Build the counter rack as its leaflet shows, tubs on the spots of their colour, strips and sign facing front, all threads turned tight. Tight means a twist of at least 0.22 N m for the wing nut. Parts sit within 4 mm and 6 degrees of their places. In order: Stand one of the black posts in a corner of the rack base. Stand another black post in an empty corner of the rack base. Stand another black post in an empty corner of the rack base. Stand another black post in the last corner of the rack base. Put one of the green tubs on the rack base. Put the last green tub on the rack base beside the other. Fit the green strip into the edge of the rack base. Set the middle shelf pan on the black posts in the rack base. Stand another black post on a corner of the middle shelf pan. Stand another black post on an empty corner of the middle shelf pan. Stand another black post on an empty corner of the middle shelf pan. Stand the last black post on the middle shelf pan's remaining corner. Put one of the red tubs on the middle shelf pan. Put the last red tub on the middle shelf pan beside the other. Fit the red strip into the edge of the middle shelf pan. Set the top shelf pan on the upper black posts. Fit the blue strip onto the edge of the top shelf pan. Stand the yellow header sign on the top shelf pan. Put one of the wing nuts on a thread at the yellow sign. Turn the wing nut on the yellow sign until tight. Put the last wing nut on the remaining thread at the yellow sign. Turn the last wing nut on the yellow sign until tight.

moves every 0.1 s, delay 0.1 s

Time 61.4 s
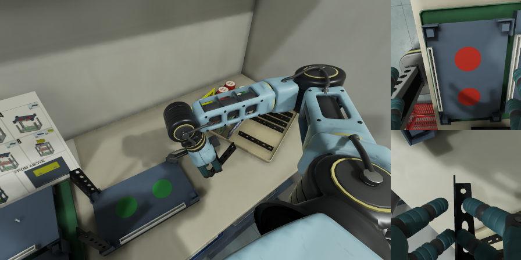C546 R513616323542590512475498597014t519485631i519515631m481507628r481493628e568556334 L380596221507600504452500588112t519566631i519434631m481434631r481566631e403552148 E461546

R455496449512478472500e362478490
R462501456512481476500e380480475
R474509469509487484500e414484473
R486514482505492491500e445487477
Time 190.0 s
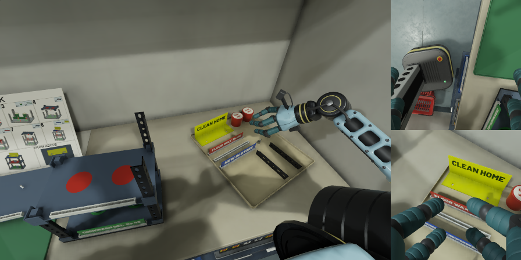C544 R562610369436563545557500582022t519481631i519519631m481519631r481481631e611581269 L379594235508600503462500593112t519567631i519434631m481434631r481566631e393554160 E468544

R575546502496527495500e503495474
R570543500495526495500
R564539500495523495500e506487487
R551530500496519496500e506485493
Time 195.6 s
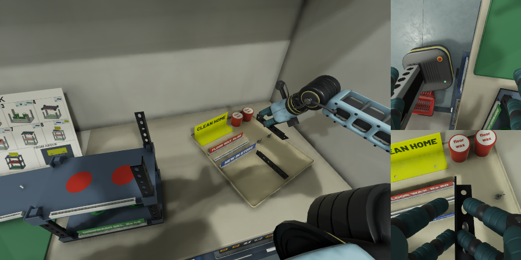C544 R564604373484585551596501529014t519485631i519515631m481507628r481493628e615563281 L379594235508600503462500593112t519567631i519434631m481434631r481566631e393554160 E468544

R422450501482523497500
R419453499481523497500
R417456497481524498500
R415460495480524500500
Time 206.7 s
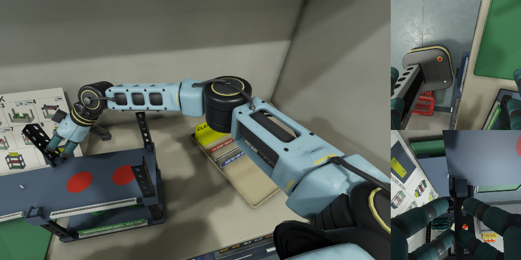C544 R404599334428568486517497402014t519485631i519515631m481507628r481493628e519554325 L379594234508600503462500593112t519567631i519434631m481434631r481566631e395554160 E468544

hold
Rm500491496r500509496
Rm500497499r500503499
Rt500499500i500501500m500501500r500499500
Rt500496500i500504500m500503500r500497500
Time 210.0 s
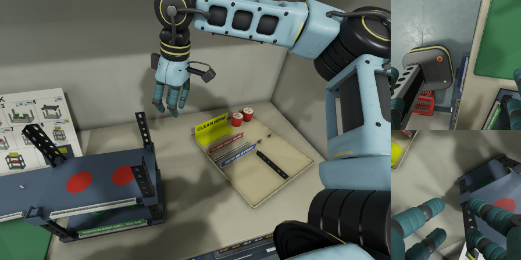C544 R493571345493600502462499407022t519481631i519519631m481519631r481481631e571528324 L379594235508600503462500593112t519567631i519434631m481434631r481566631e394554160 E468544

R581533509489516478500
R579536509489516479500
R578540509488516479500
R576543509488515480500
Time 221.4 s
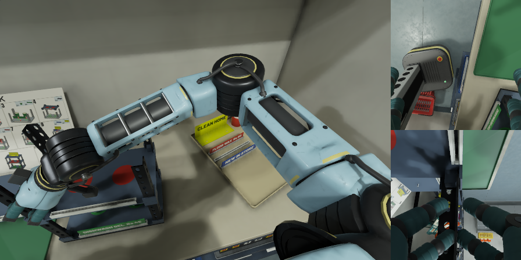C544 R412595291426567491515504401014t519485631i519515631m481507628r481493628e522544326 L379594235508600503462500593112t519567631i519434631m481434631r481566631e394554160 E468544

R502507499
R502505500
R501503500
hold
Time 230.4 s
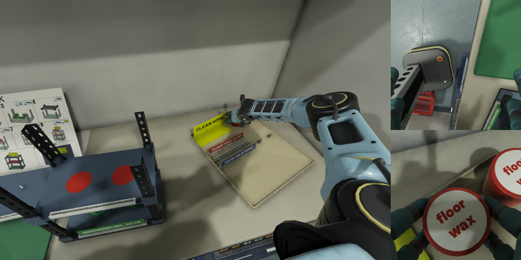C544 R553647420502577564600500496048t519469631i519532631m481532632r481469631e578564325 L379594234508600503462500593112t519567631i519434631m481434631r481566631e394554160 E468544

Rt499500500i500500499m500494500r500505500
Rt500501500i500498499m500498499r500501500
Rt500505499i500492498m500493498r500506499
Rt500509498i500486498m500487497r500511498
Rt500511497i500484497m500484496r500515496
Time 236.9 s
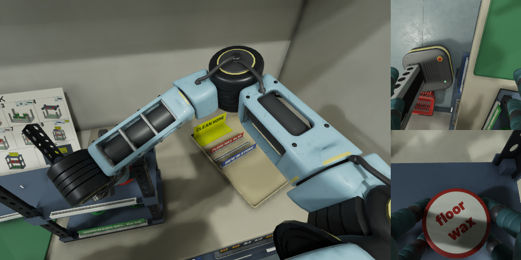C544 R451605320488579561598501519042t519471630i519530631m481530631r481472631e521541325 L379594235508600503462500593112t519567631i519434631m481434631r481566631e394554160 E468544

R502502500
R502499500
hold
hold
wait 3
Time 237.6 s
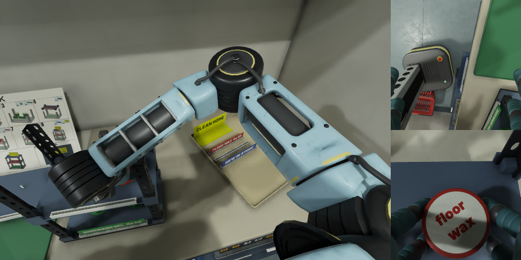C544 R451606320488579561598501519044t519470631i519530631m481530631r481471631e521541325 L379594235508600503462500593112t519567631i519434631m481434631r481566631e394554160 E468544

Rt500504499i500493499m500493499r500507498
Rt500500499i500499500m500499500r500499500
Rt500498500i500502500m500502500r500498500
Rt500496500i500504500m500504500r500496500
Rt500492501i500508500m500508500r500492500
Ri500508500r500492500
Ri500505500r500495500
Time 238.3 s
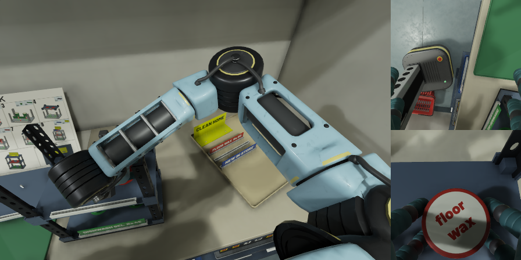C544 R451606320488579561598501519055t519464631i519535631m481535631r481465631e521541325 L379594235508600503462500593112t519567631i519434631m481434631r481566631e394554160 E468544

Rt500499500i500501500m500502500
R501496500
R501489500
R502476500
R502460500
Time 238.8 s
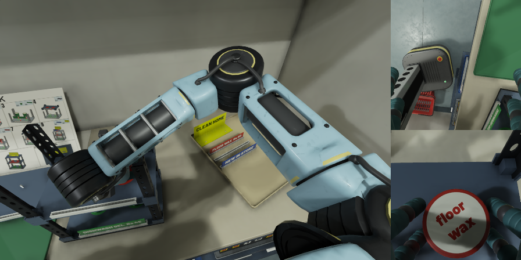C544 R451605320488579561598500519060t519462631i519538631m481538631r481462631e521541325 L379594235508600503462500593112t519567631i519434631m481434631r481566631e394554160 E468544

R506445504
R514434511
R525432521501501500500
R537436532502502500500
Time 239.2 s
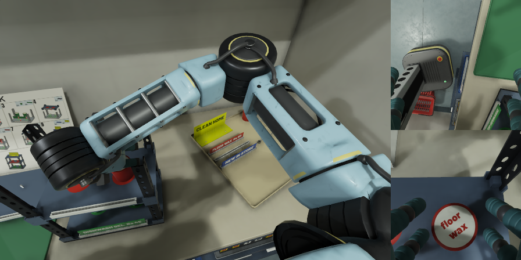C544 R452591322488579561598501519060t519462631i519538631m481538631r481462631e525534325 L379594235508600503462500593112t519567631i519434631m481434631r481566631e394554160 E468544

R547443541503503500500
R554450548503504500500
R558457551504504500500
R561464554504504500500
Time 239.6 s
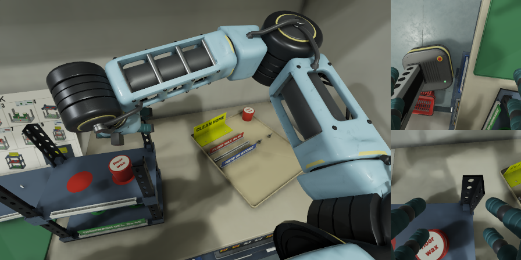C544 R463572332489577562599501517060t519462631i519538631m481538631r481462631e541528327 L379594235508600503462500593112t519567631i519434631m481434631r481566631e394554160 E468544

R563471556504504500500
R564478557504504500500e567511494
R565486558504504500500e565514490
R566494559504504500500
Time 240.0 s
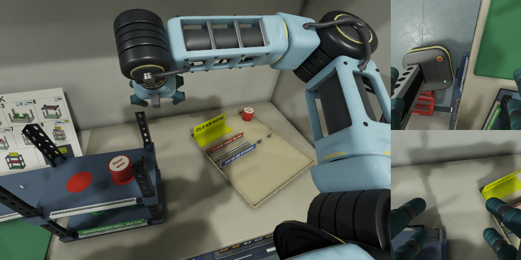C544 R484562351491575566599501513060t519462631i519538631m481538631r481462631e566530326 L379594235508600503462500593112t519567631i519434631m481434631r481566631e394554160 E468544

R567501559505504500500
R567508559505505500500
R566516558505504500500
R564523556504504500500
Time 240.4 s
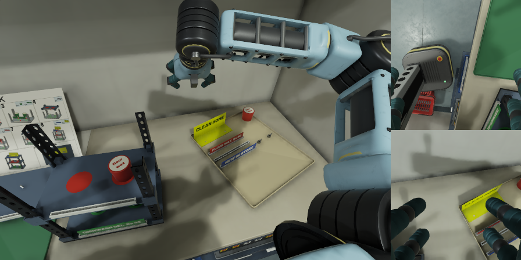C544 R500561367493572569600501510060t519462631i519538631m481538631r481462631e580535323 L379594235508600503462500593112t519567631i519434631m481434631r481566631e394554160 E468544

R562530555504504500500
R561535554504504500500
R560540552504504500500
R558545550504504499500
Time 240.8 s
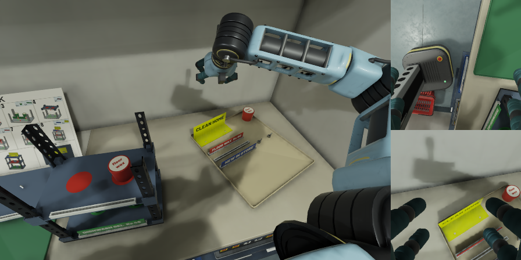C544 R519569384495570571600501506060t519462631i519538631m481538631r481462631e592544317 L379594235508600503462500593112t519567631i519434631m481434631r481566631e394554160 E468544

R556550548504503499500
R554553547504503499500
R552556545504503500500
R551558544504503500500
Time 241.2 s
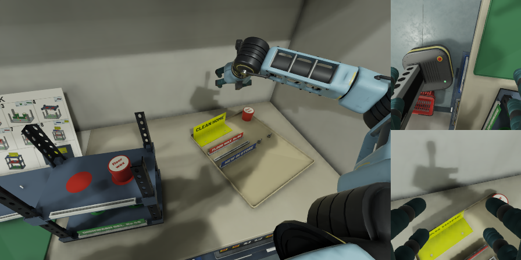C544 R536583400498568574600500502060t519462631i519538631m481538631r481462631e597550312 L379594235508600503462500593112t519567631i519434631m481434631r481566631e394554160 E468544

R549561542504503500500
R547564540504502500500e492506507 Le498500501
R545567537504502500500e488506514
R543568536503502500500
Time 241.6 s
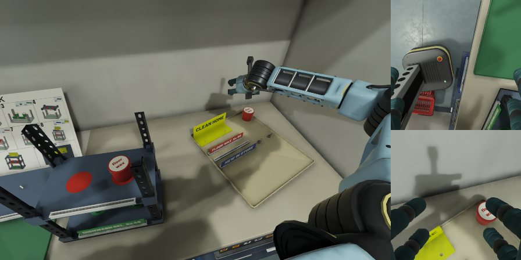C544 R550601413500565576600500499060t519462631i519538631m481538631r481462631e597553312 L379594235508600503462500593112t519567631i519434631m481434631r481566631e394554160 E468544

R540566533503502499500
R536560530503502499500
R530550525
R523538518502501500500
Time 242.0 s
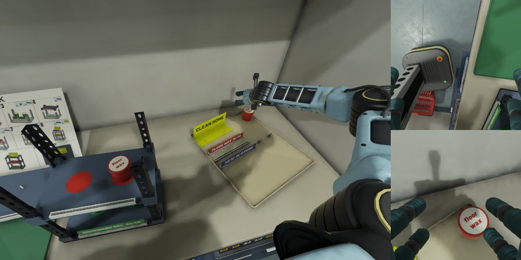C544 R563621424502563577600500497060t519462631i519538631m481538631r481462631e591555318 L379594235508600503462500593112t519567631i519434631m481434631r481566631e394554160 E468544

R515526511
R508514505
hold
hold
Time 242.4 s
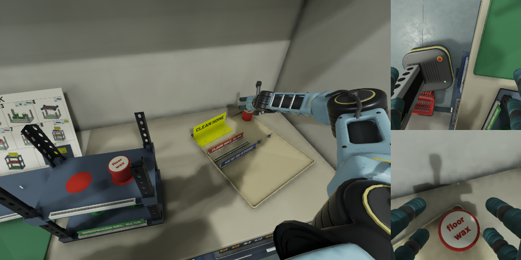C544 R569631429503562578600500496060t519462631i519538631m481538631r481462631e585559321 L379594234508600503462500593112t519567631i519434631m481434631r481566631e394554160 E468544

hold
R500500499
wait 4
R499499499
hold
hold
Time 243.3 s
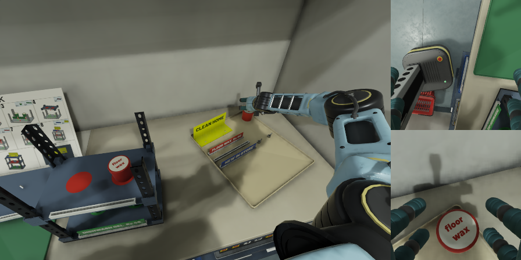C544 R569631430503562578600500496060t519462631i519538631m481538631r481462631e585560322 L379594234508600503462500593112t519567631i519434631m481434631r481566631e394554160 E468544

hold
hold
R501504498
R501509499
R501519499
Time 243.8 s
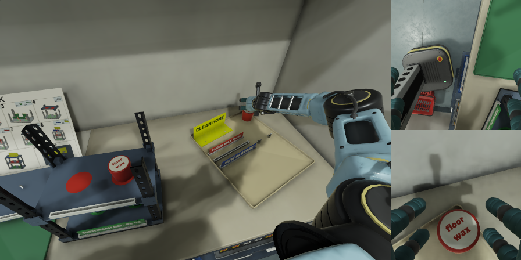C544 R569632430503562578600500496060t519462631i519538631m481538631r481462631e585560322 L379594234508600503462500593112t519567631i519434631m481434631r481566631e394554160 E468544

R501527500501501499500
R501534500
R501536499
R501532498500500500500
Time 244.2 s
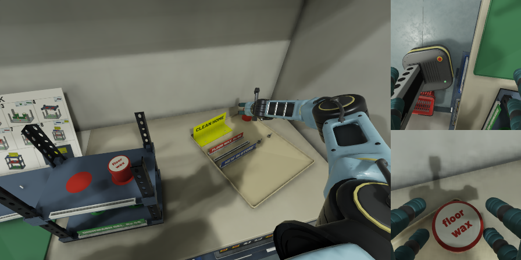C544 R569640430504561579600500496060t519462631i519538631m481538631r481462631e581564323 L379594234508600503462500593112t519567631i519434631m481434631r481566631e394554160 E468544

R501524498
R501514498
hold
hold
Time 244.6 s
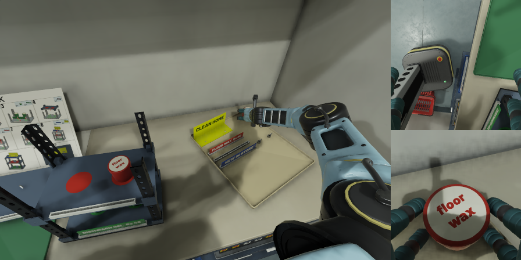C544 R569647430503562579600500496060t519462631i519538631m481538631r481462631e577570324 L379594234508600503462500593112t519567631i519434631m481434631r481566631e394554160 E468544

hold
hold
Rt500505500i500495500m500495500r500505500
hold
Rt500505500i500495500r500505500
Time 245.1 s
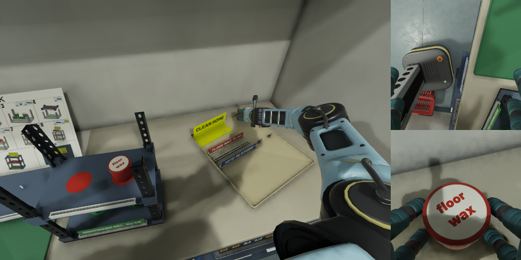C544 R569648430504562579600500496056t519464631i519536631m481538631r481464631e577570324 L379594234508600503462500593112t519567631i519434631m481434631r481566631e394554160 E468544

Rt500505500i500495500m500495500r500505500
Rt500505500i500495500m500495500r500505500
Rt500500499i500501500m500495500r500505500
Rt500499500i500501500m500495500r500504501
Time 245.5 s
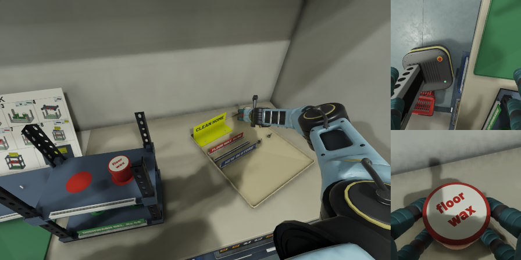C544 R569648430504562579600500496049t519468631i519534631m481533631r481470631e577570324 L379594235508600503462500593112t519567631i519434631m481434631r481566631e394554160 E468544

R500500499m500495500r500499500
Rm500499500r500501500
Rt500504499i500494499m500494499r500506499
Rt500508499i500488499m500489498r500512498
Rt500510498i500484498m500485497r500515497
Rm500485497
Ri500486497
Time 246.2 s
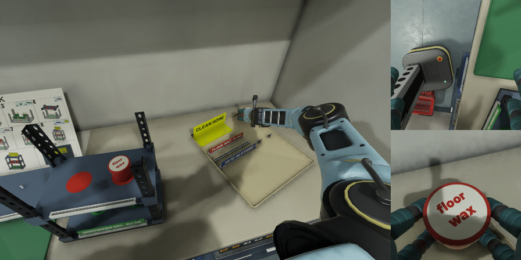C544 R569648430504562579600500496047t519469631i519533631m481531631r481472631e577570324 L379594235508600503462500593112t519567631i519434631m481434631r481566631e394554160 E468544

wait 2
R500492499
R500481499
R499463499
R497447496501498500500e527465492
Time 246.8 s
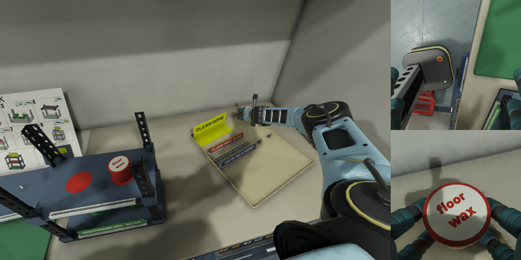C544 R569645430504562579600500496047t519470631i519532631m481530631r481472631e578569323 L379594234508600503462500593112t519567631i519434631m481434631r481566631e394554160 E468544

R486434487500495500500e535460486
R476429478500491500500
R463430468500487500500
R454433462500483501500
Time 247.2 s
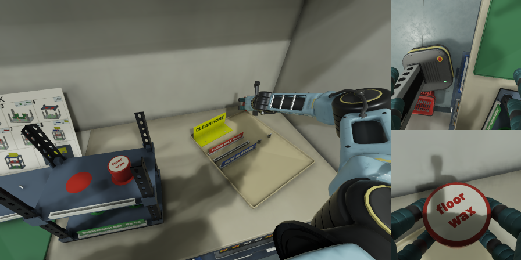C544 R565626426500561579600499500047t519470631i519532631m481530631r481472631e587558320 L379594234508600503462500593112t519567631i519434631m481434631r481566631e394554160 E468544

R448436458500481500500
R446438457500480501500
R444441455500479500500
R442444454500478500500
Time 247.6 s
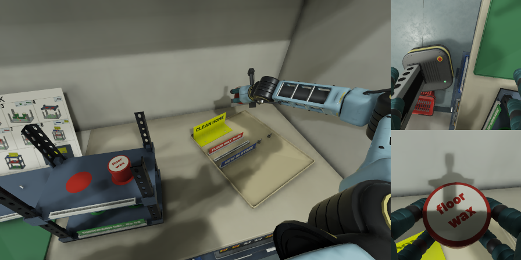C544 R549607414485561578598500519046t519470631i519532631m481530631r481472631e598554311 L379594235508600503462500593112t519567631i519434631m481434631r481566631e393554160 E468544

R441446453500478500500
R440448452500478500500
R439450451500477500500
R438452450500477501500
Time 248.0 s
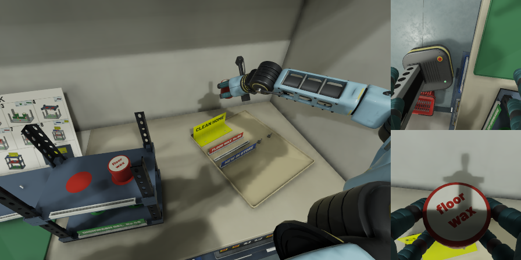C544 R531592401469561573592499540046t519470631i519532631m481530631r481472631e602553307 L379594235508600503462500593112t519567631i519434631m481434631r481566631e393554160 E468544

R437456449500476501500
R436459448500476501500
R435462448500476500500
R433464447500476500500e483484517
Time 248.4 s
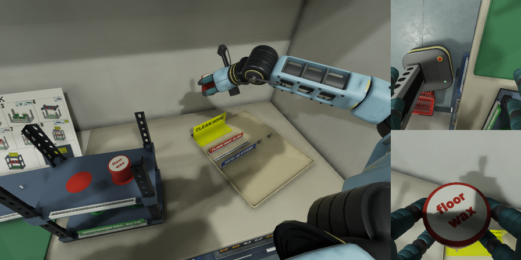C544 R512578385452561563580500560046t519470631i519532631m481530631r481472631e602551308 L379594235508600503462500593112t519567631i519434631m481434631r481566631e394554160 E468544

R433467446500475500500e479480519
R432471445500475500500
R431475445500474500500
R431478445500474501500
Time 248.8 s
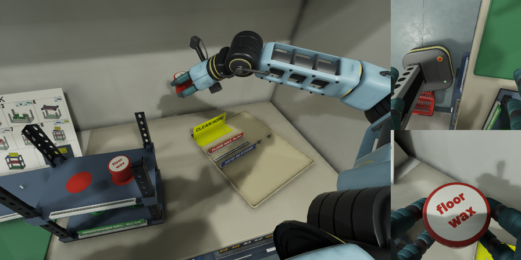C544 R491569369439562549562499578046t519470631i519532631m481530631r481472631e596547313 L379594235508600503462500593112t519567631i519434631m481434631r481566631e394554160 E468544

R430482444499474501500
R429486444499474501500
R429491443500474501500e451479523
R428494443500474501500
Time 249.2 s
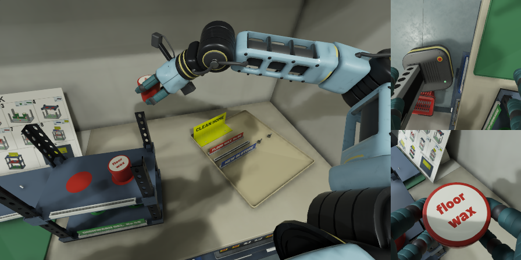C544 R469564353428562531540500592046t519470631i519532631m481530631r481472631e586540320 L379594235508600503462500593112t519567631i519434631m481434631r481566631e394554160 E468544

R428499443500474501500
R428503443499474501500
R429509444499474501500
R430515444500475501500e432502512
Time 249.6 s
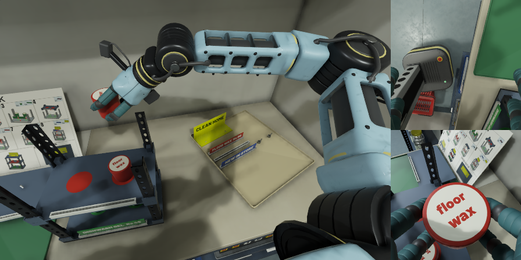C544 R447564336423562511514500599046t519470631i519532631m481530631r481472631e569535327 L379594235508600503462500593112t519567631i519434631m481434631r481566631e394554160 E468544

R433524447500476502500e433510509
R439536451500478502500e434516505
R454553463500483502500
R471568476500489501500
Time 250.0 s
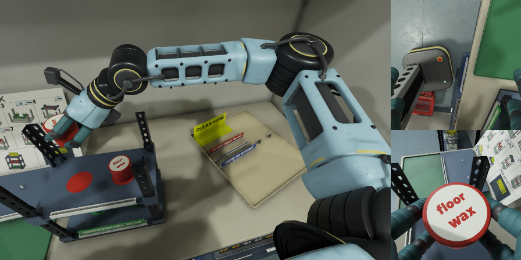C544 R427572320422562491489500599046t519470631i519532631m481530631r481472631e549537330 L379594234508600503462500593112t519567631i519434631m481434631r481566631e394554160 E468544

R487575487
R496573494
R501561497
R502545498
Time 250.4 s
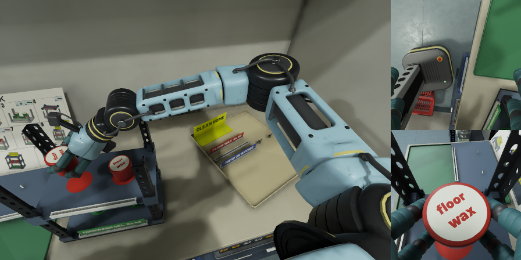C544 R422594316423562486482500598046t519470631i519532631m481530631r481472631e540546331 L379594234508600503462500593112t519567631i519434631m481434631r481566631e394554160 E468544

R501527499
hold
R502505499
hold
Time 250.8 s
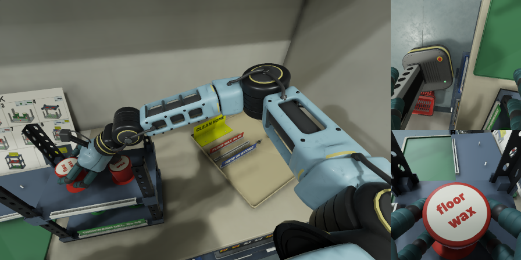C544 R422603315423562486482500598046t519470631i519532631m481530631r481472631e539551331 L379594234508600503462500593112t519567631i519434631m481434631r481566631e394554160 E468544

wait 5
R502499500
Rr500514496
hold
hold
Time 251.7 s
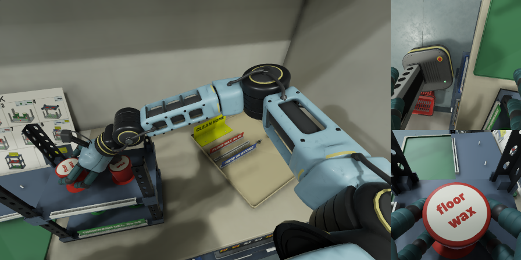C544 R422603316423562486482500598046t519470631i519532631m481530631r481472631e539551331 L379594234508600503462500593112t519567631i519434631m481434631r481566631e394554160 E468544

hold
R502500498
R503502497500500499500
R503504497
R503505497500500498500
R502506498
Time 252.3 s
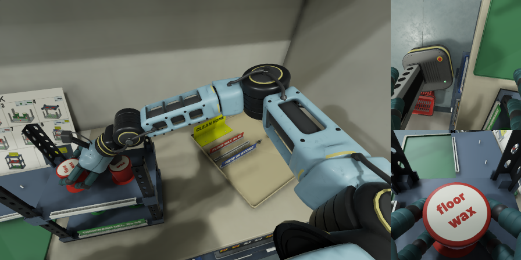C544 R422604315423562486482500598046t519470631i519532631m481530631r481472631e539551331 L379594234508600503462500593112t519567631i519434631m481434631r481566631e394554160 E468544

R502506499
R502506499
R502506499
hold
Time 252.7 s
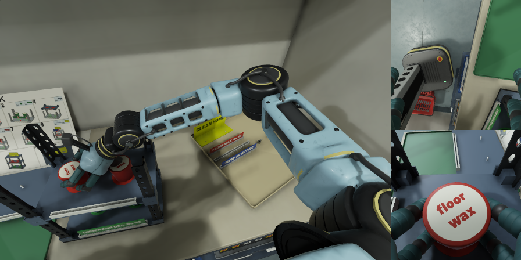C544 R422606315424563486482500598046t519470631i519532631m481530631r481472631e538552331 L379594234508600503462500593112t519567631i519434631m481434631r481566631e394554160 E468544

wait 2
Rt500506499i500490498m500490498r500511498
Rt500502500i500496500m500497500r500504500
Rt500499500i500501500m500501500r500499500
Rt500497500i500503500m500503500r500497500
